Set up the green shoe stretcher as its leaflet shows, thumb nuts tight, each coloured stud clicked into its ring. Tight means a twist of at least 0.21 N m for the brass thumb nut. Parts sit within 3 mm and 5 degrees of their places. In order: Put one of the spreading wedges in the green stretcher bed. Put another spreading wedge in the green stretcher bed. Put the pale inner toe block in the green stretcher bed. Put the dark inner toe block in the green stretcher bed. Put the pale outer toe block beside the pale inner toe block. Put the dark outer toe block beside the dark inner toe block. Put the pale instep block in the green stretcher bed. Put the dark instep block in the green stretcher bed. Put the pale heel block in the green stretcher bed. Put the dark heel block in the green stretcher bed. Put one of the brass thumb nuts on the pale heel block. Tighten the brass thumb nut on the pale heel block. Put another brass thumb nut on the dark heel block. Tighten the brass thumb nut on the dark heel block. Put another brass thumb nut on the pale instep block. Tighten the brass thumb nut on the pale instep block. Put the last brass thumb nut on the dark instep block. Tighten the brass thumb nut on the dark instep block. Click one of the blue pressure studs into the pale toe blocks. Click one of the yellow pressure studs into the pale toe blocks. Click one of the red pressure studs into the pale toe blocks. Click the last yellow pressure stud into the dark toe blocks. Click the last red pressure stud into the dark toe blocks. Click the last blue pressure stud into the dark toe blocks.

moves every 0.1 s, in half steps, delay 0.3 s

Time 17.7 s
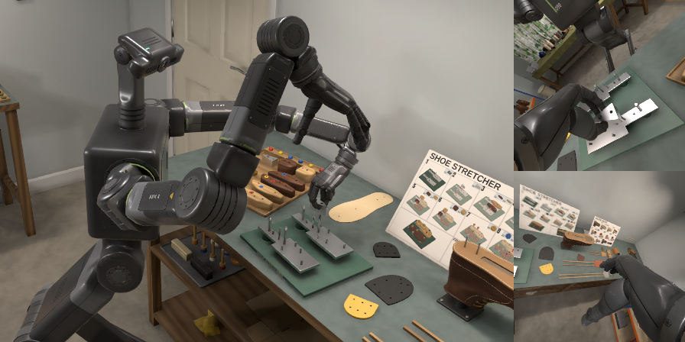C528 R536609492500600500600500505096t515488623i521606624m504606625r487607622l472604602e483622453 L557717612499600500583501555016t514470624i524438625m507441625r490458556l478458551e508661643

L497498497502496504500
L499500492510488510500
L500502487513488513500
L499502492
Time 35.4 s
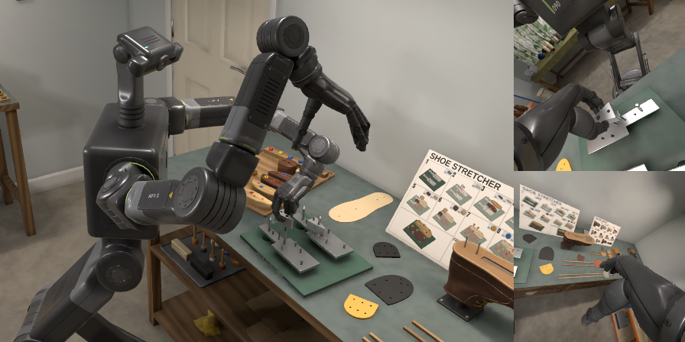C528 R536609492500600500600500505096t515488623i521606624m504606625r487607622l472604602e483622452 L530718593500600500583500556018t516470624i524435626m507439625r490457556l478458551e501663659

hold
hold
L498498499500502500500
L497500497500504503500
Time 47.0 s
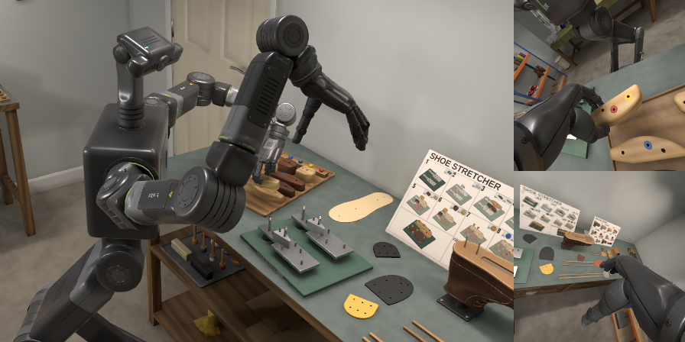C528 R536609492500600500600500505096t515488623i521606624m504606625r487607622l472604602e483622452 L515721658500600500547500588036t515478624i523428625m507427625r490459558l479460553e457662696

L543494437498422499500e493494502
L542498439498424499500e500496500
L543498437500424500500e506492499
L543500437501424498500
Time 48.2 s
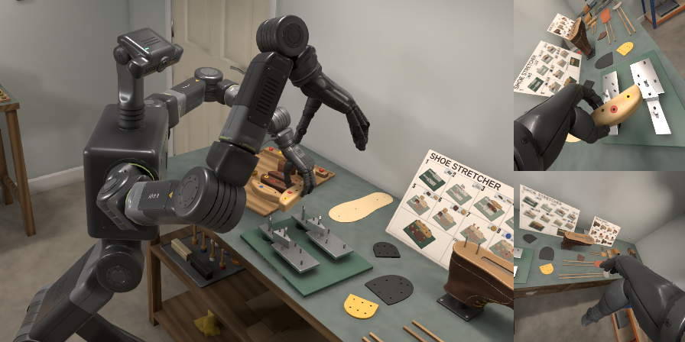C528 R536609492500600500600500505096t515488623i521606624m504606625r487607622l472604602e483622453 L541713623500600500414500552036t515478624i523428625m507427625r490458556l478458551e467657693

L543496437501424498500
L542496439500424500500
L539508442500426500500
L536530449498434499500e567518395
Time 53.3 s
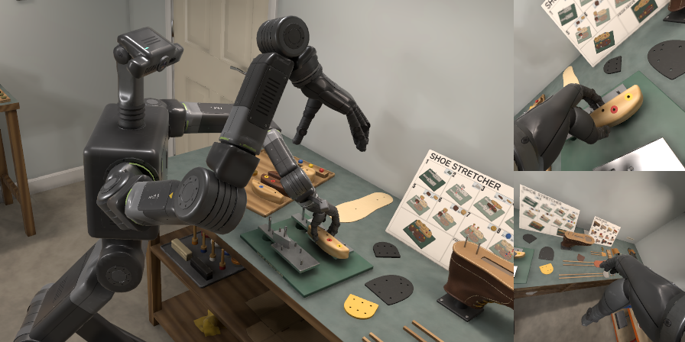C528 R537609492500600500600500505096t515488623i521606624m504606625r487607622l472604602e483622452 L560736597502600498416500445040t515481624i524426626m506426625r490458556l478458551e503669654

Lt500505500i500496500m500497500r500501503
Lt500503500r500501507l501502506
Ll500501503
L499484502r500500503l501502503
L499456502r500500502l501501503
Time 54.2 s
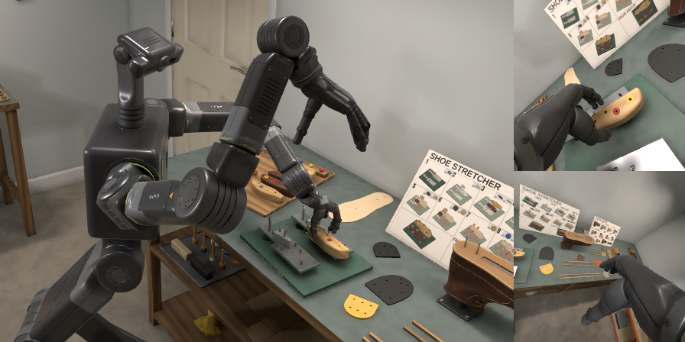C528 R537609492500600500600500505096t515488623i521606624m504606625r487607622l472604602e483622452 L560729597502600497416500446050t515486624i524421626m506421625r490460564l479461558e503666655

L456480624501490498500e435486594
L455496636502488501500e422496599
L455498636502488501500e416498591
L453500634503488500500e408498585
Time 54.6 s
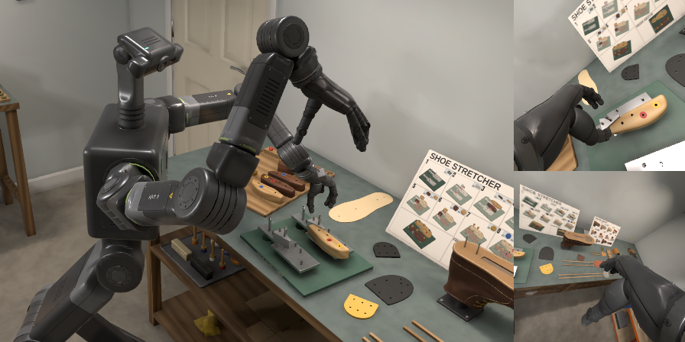C528 R536609492500600500600500505096t515488623i521606624m504606625r487607622l472604602e483622452 L554717614503600498419502441050t515486624i524421626m506421625r490460566l479461559e494658669

L453496634503488500500e402498577
L453498634503488500500e399498568
L454500633503488500500
L454502633503488500500
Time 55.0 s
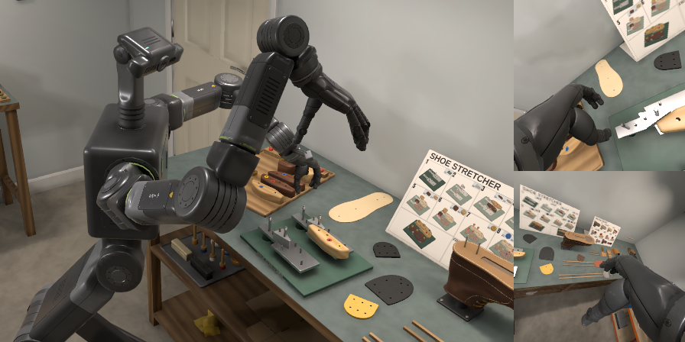C528 R537609492500600500600500505096t515488623i521606624m504606625r487607622l472604602e483622453 L546717637504600500423503436050t515486624i524421626m506421625r490460566l479461559e481658683

L456510631503488500500
L456520631503488500500
L460538619503490500500
L467558602503490500500
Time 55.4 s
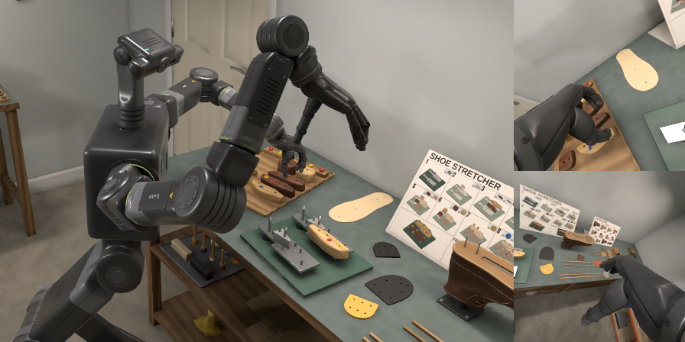C528 R536609492500600500600500505096t515488623i521606624m504606625r487607622l472604602e483622453 L537718667504600502430504429050t515486624i524421626m506421625r490460566l479461559e455659697

L475570572
L486566540503496500500e492504501
L495548516
L500524503
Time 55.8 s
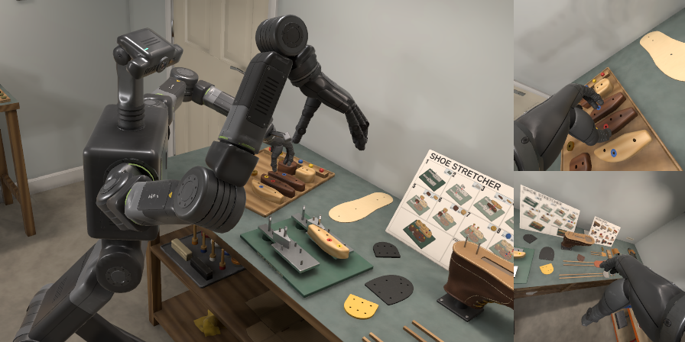C528 R536609493500600500600500505096t515488623i521606624m504606625r487607622l472604602e483622453 L530728688504600503434505425050t515486624i524421626m506421625r490460566l479461559e442661701

hold
hold
hold
hold
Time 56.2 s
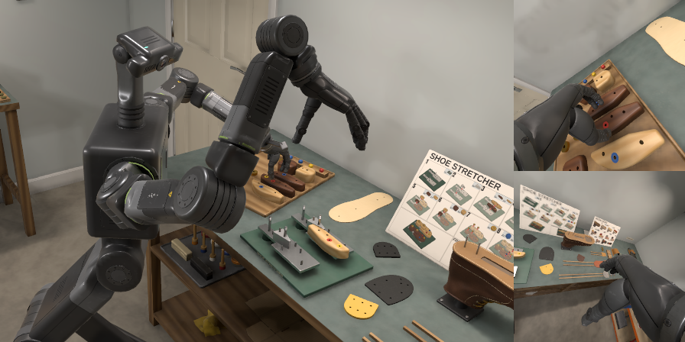C528 R536609492500600500600500505096t515488623i521606624m504606625r487607622l472604602e483622452 L529735691504600504435505424050t515486624i524421626m506421625r490460566l479461559e442661700

hold
L500498497
L501498496
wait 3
L504512495t500497500i500503500m500502500
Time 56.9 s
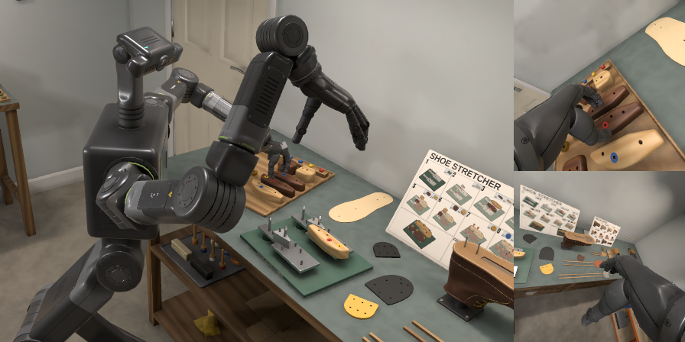C528 R536609492500600500600500505096t515488623i521606624m504606625r487607622l472604602e483622452 L529735690504600504435506424050t515486624i524421626m506421625r490460566l479461559e443662700

L508526491499500502500t501495500
L508538491t500498500
L505538494t500494499i499504499m500503499
L500534497t500501500i500500499m500501500
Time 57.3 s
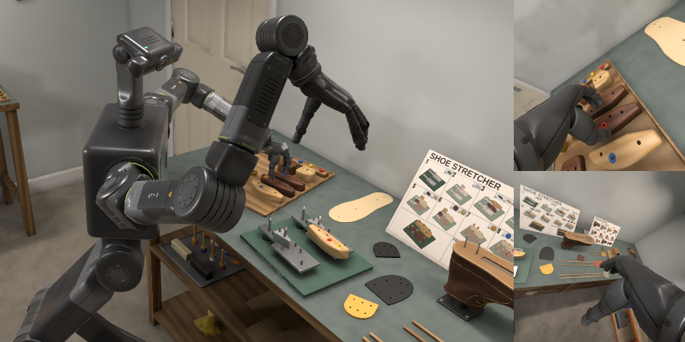C528 R536609492500600500600500505096t515488623i521606624m504606625r487607622l472604602e483622452 L530736690504600504435505424048t515485624i524422626m506422625r490460566l479461559e443662700

L498526499t500501500
L498514499i500498500
hold
Lm500498500
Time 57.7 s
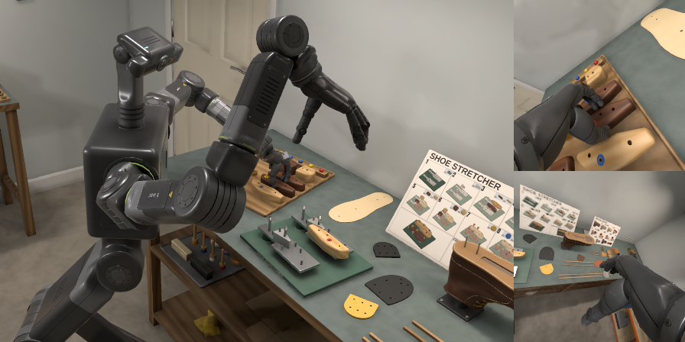C528 R536609492500600500600500505096t515488623i521606624m504606625r487607622l472604602e483622452 L531744689503600504435505424042t515481624i524425625m506424625r490460566l479461559e447664699

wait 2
Lt500495500i500504500m500504501
hold
L499502502t500495500i500504500
Li500501500m500502499
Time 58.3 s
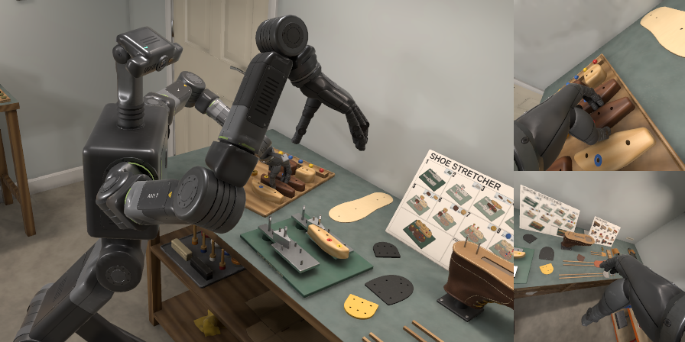C528 R536609492500600500600500505096t515488623i521606624m504606625r487607622l472604602e483622452 L531745689503600504435505424044t515483624i524423625m506424625r490460566l479461559e448664699

Lt501486497i499505499m500506498r500500498l500499499
Lt502476494i499510498m500510496r500500497l501500497
L498486499t502474493i499512498m500512497
L498458499t502474493i499513497m499513496r500500497l501499497
L501420493498506499500r500500497l501499497
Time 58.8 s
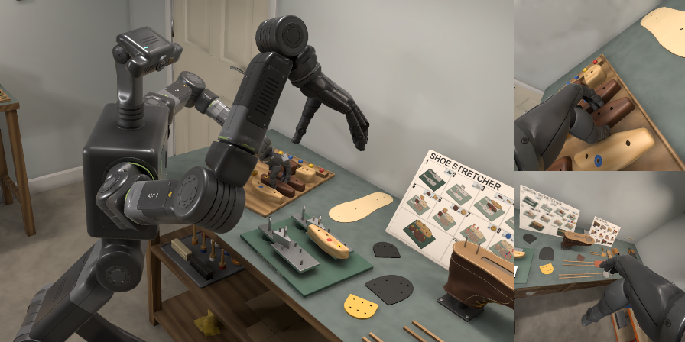C528 R536609492500600500600500505096t515488623i521606624m504606625r487607622l472604602e483622452 L531745689504600504435505424038t515479624i523426625m506426625r490460565l478461559e448664699

L502388481500516500500
L502378463500534500500m500513496r500500497l500500498
L505388443500554500500
L507416428500568500500i499512498r500499497l500500498
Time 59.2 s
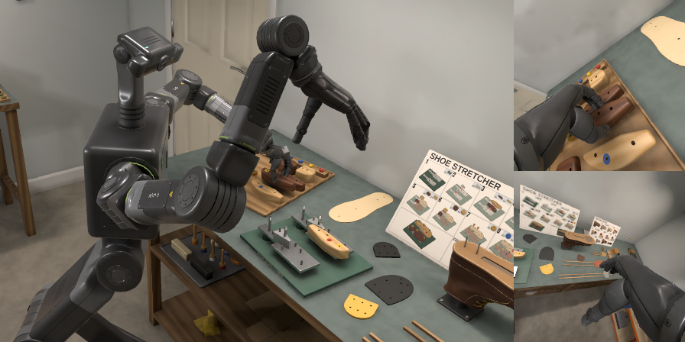C528 R537609493500600500600500505096t515488623i521606624m504606625r487607622l472604602e483622452 L531735688504600503433505426037t515479624i524427625m506427625r490460561l479460555e445663700

L509444422500574500500
L508470419500574500500
L510486418500576500500r500499498l500499499
L510494418500576500500
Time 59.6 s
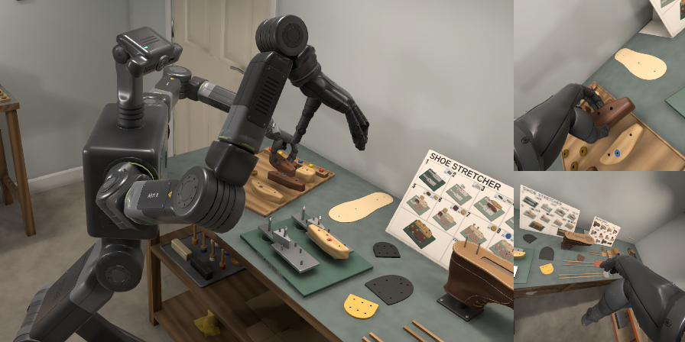C528 R536609492500600500600500505096t515488623i521606624m504606625r487607622l472604602e483622452 L532715674505600502408505462037t515479624i524427625m507427625r490459558l479460552e437659701

L508498419500576500500e524494499
L508500419500576500500r499498499l500499499e532492498
L510498421500576500500e543492494
L511498419500578500500
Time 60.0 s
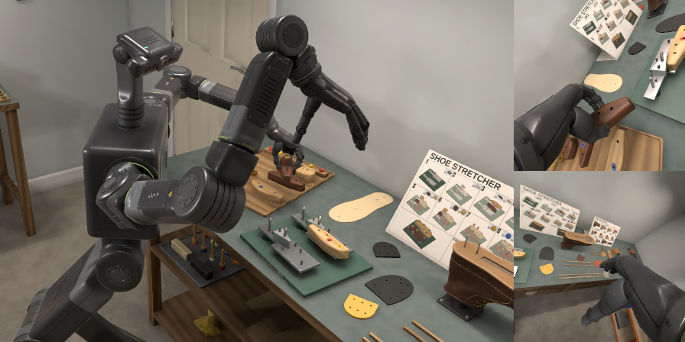C528 R536609492500600500600500505096t515488623i521606624m504606625r487607622l472604602e483622452 L534713658505600499401505513037t515479624i524427625m507427625r490458556l478459551e440659701

L511496419500578500500
L508498419500576500500
L508498419500576500500
L508498419498576499500
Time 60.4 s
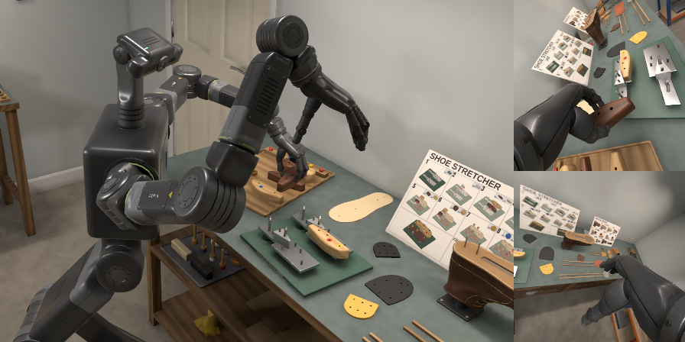C528 R536609492500600500600500505096t515488623i521606624m504606625r487607622l472604602e483622453 L536713642504600497421505561037t515479624i524427625m507427625r490457556l478458551e450658699

L510498418498576499500
L508498419500576500500e589506454
L508498419500576500500e596504441
L508496419500576500500e595506433
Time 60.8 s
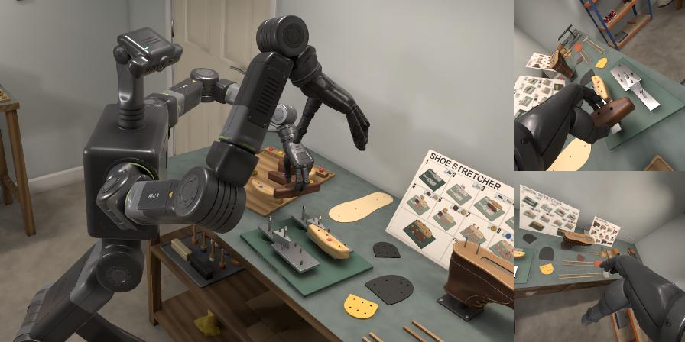C528 R536609492500600500600500505096t515488623i521606624m504606625r487607622l472604602e483622453 L538713628502600495455505589037t515479624i524427625m507427625r490457556l478458551e461658695

L508498419500576500500e592510425
L508496419500576497500e589508415
L508496419500576497500e585506404
L507498421500574500500e581506393
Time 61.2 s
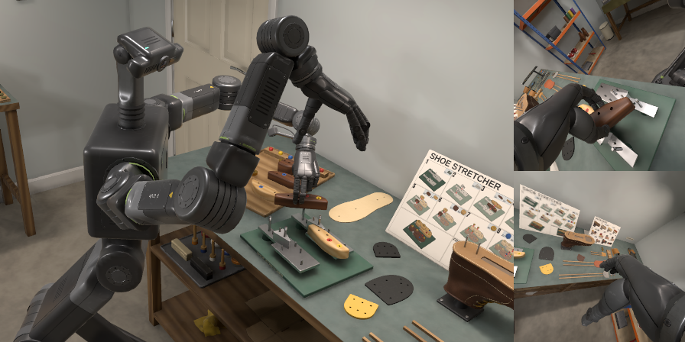C528 R537610492500600500600500505096t515488623i521606624m504606625r487607622l472604602e483622453 L540713610499600495513505599037t515479624i524427625m507427625r490457556l478458551e485660680

L507498421500574500500e577504382
L508510424500570500500e563508381
L508534432501564498500e551518382
L505556453501546498500e534528407
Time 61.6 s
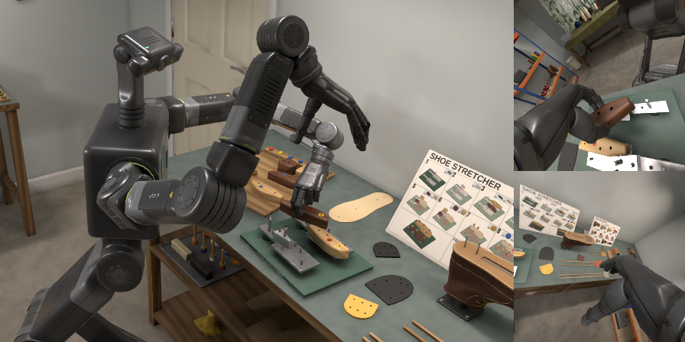C528 R537609492500600500600500505096t515488623i521606624m504606625r487607622l472604602e483622452 L542713596497600495555505583037t515479624i524427625m507427625r490457556l478458551e497661665

L500564477500524500500e514532447
L498548496
L497524503
hold
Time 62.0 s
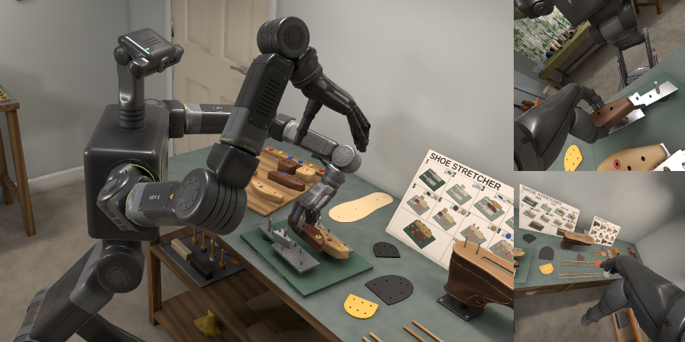C528 R537610492500600500600500505096t515488623i521606624m504606625r487607622l472604602e483622453 L543721584496600497582505556037t515479624i524427625m507427625r490457556l478458551e508665643

hold
hold
hold
hold
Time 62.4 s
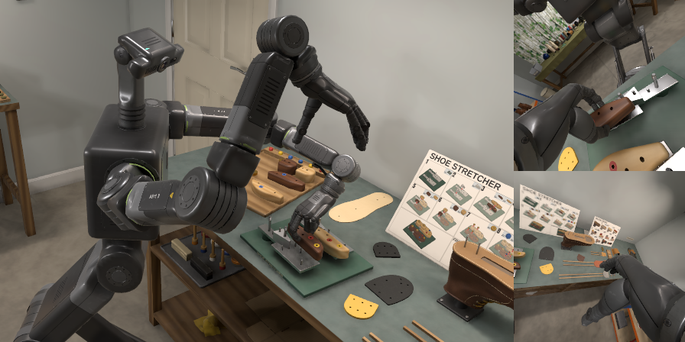C528 R536609492500600500600500505096t515488623i521606624m504606625r487607622l472604602e483622453 L543726584496600497583505556037t515479624i524427625m507427625r490457556l478458551e508668641

L498496506
L497498507
hold
hold
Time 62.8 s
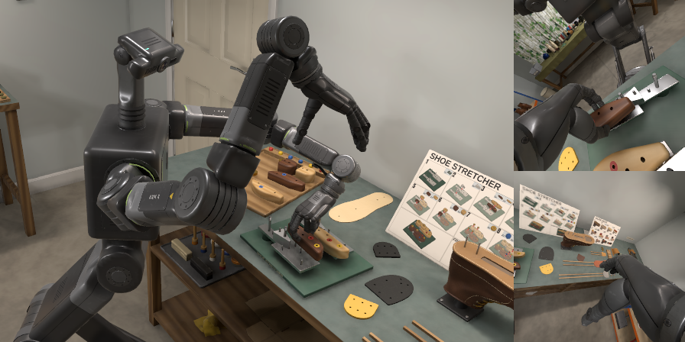C528 R537609492500600500600500505096t515488623i521606624m504606625r487607622l472604602e483622453 L544726583496600497583505556037t515479624i524427625m507427625r490457556l478458551e508668641

hold
L499498502497498497500
L499502502494496498500
L499506504
L497510503
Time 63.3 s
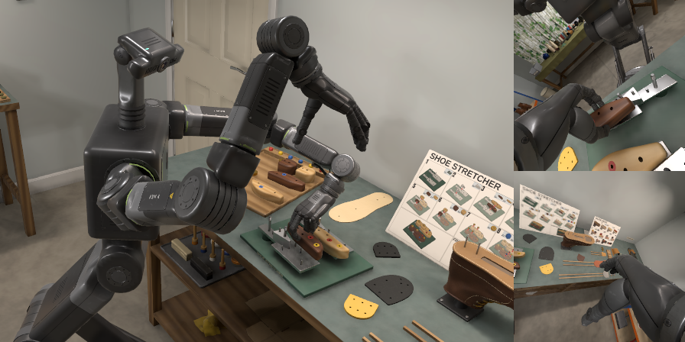C528 R536609492500600500600500505096t515488623i521606624m504606625r487607622l472604602e483622453 L543726584496600497583505556037t515479624i524427625m507427625r490457556l478458551e508668641

L497512500
L496512499
L497510500
L496508502t504474492
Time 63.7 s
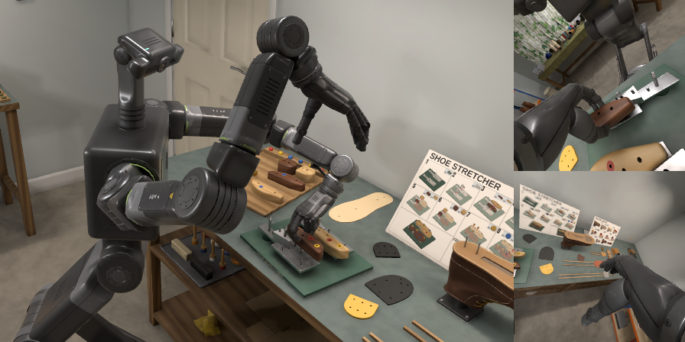C528 R536609492500600500600500505096t515488623i521606624m504606625r487607622l472604602e483622453 L544728584497600494582506557037t515479624i524427625m507427625r490457556l478458551e507669643

L496506502
L497506500
L497506500
L497506500
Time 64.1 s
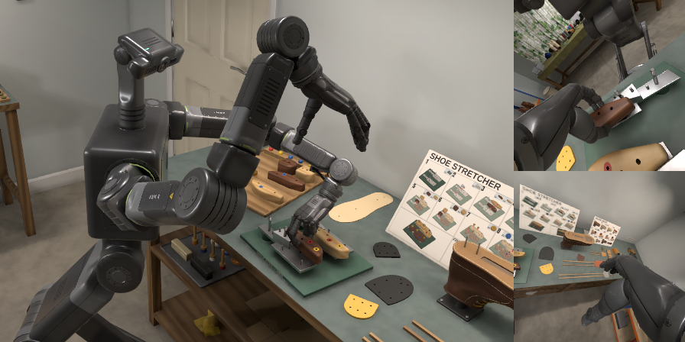C528 R537609492500600500600500505096t515488623i521606624m504606625r487607622l472604602e483622453 L543730584497600495582506557037t515479624i524427625m507427625r490457556l478458551e507671643

L496504502
hold
hold
hold
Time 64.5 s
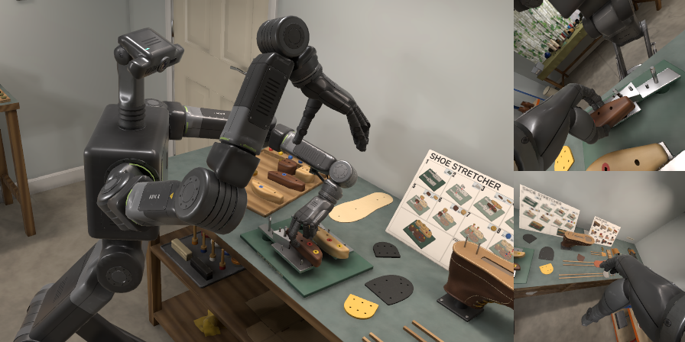C528 R537609492500600500600500505096t515488623i521606624m504606625r487607622l472604602e483622453 L543732584497600495582506557037t516479624i524427625m507427625r490457556l478458551e507672642

hold
L497502500
L497508500
L497510500
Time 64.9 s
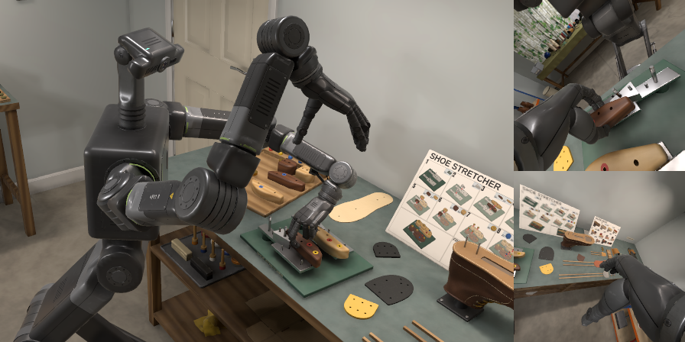C528 R537609492500600500600500505096t515488623i521606624m504606625r487607622l472604602e483622453 L543732584497600495582506557037t515479624i524427625m507427625r490457556l478458551e507672642

L497508500
L497506500
L497506500
hold
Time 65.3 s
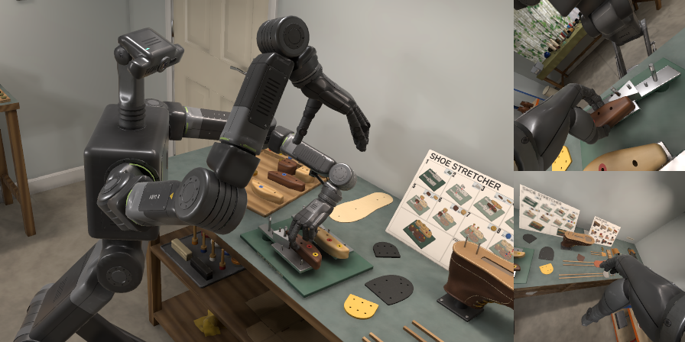C528 R537609492500600500600500505096t515488623i521606624m504606625r487607622l472604602e483622453 L543734584497600495582506557037t515479624i524427625m507427625r490457556l478458551e507673642

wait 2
Lt501487498i499506499m499506499
Lt499500500i500501500m500501500
Lt500501500i500499500m500499500
Lt500501500i500498500m500498500
Lt500501500i500497500m500497500
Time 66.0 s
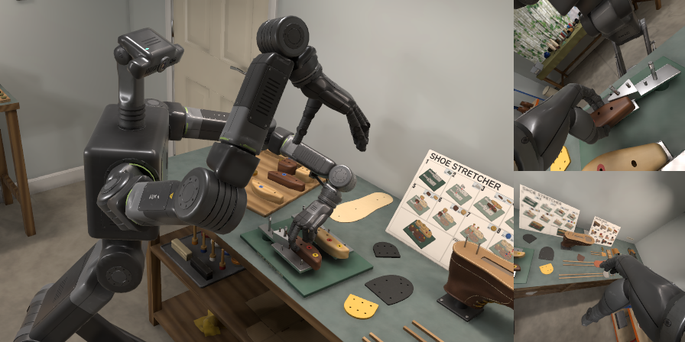C528 R536609492500600500600500505096t515488623i521606624m504606625r487607622l472604602e483622453 L543735584497600494582506557038t515480624i524427625m506427625r490457556l478458551e507674641

Lt500501500i500497500m500497500
L497498503t500506500i500495500m500495500r500502504l500501503
Lt500505500r500501503
Lt500503500r500502507l501502506
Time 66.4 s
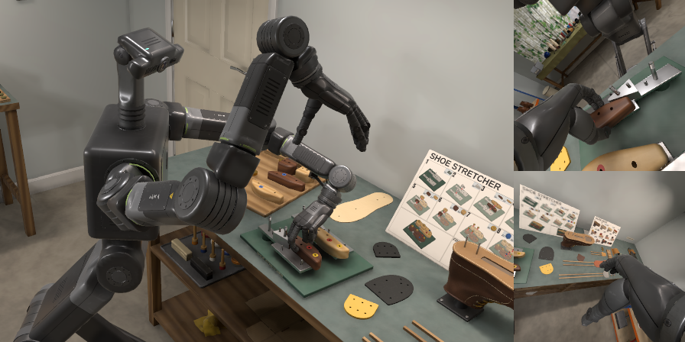C528 R537609492500600500600500505096t515488623i521606624m504606625r487607622l472604602e483622453 L543735584497600495582506557044t515483624i524424625m507424625r490457556l478458551e507674641

Lr500500504l501501503
L499482502r500500504
L497454503r500500502l500500502e502474507
L492434522500498497500r500500502e498460532
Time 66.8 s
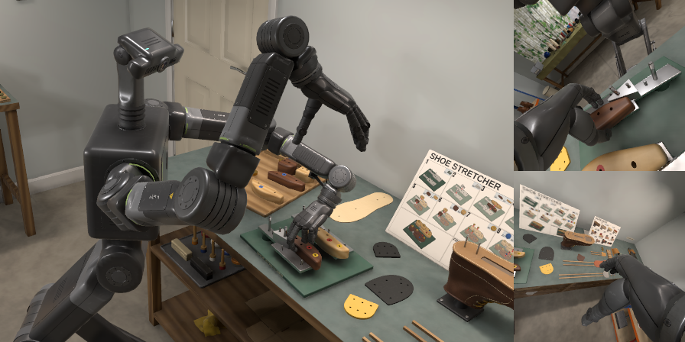C528 R536609492500600500600500505096t515488623i521606624m504606625r487607622l472604602e483622453 L543735584497600494582506557052t515487624i524420625m507420625r490459561l478460555e507674642

L483430559503496497500r500500502e483458566
L475448598503492497500l500500502e465468595
L468472626504490495500r500501501e452478608
L466492637505490494500r500501501l501500501e439486607
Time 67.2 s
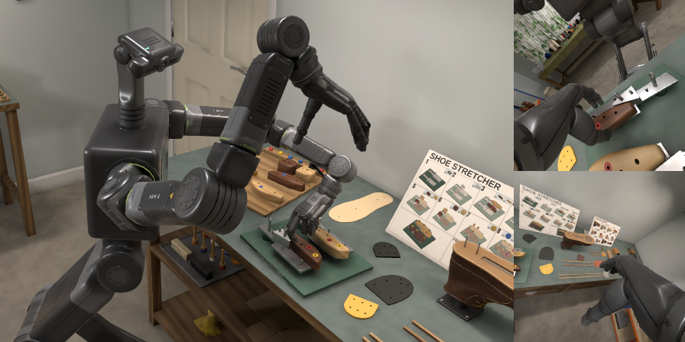C528 R537609492500600500600500505096t515488623i521606624m504606625r487607622l472604602e483622453 L542727586498600495582505558052t515487624i524420625m507420625r490459564l478460558e507669644

L464500640507490495500e432490600
L464498640507488495500e425490593
L465498639507488495500e422490584
L465498639508488496500e424490572
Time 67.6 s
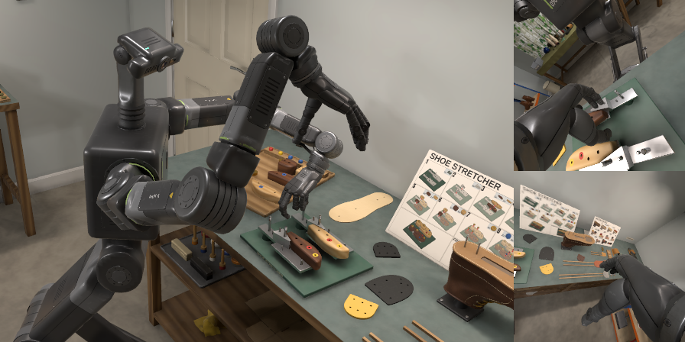C528 R536609492500600500600500505096t515488623i521606624m504606625r487607622l472604602e483622453 L537722611502600498578500563052t515487624i524420625m507420625r490459566l478461559e497664665

L464498640508490496500e423490564
L464502640508490496500e425492555
L465506636507490495500e430496546
L466520632507490495500e433502538
